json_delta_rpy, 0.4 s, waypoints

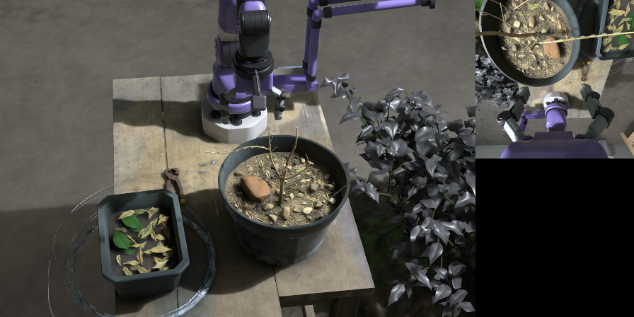R 288 -3 260, 0 0 -100, 1 -100 0, 82. Camera 1344 -163 1200, -71 9 -70, 12 99 1

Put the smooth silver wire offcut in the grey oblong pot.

{"arm": {"position": {"x": -53.3, "y": -43.3, "z": -54.5}, "rotation": {"roll": 0.1, "pitch": 0.3, "yaw": 7.0}, "grip": 0.50}}
